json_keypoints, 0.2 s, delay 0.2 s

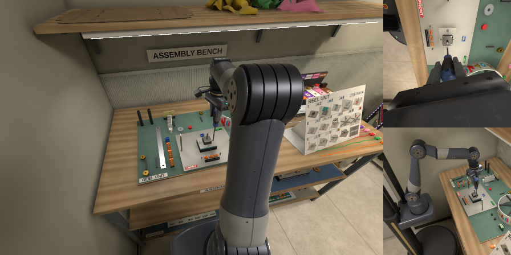R 524 -104 228, 0 -1 -100, 95 30 0, 31. Base. Camera 21 133 688, 69 -18 -70, -25 -97 0
{"arm": {"points": [523.9, -103.0, 348.0, 499.4, -112.0, 228.2, 548.0, -96.6, 227.9]}, "base": [0.0, 0.0, 0.000]}

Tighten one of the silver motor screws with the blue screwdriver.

{"arm": {"points": [521.2, -103.2, 341.3, 503.0, -114.7, 221.4, 539.3, -94.3, 221.2]}, "base": [0.0, -0.1, 0.000]}
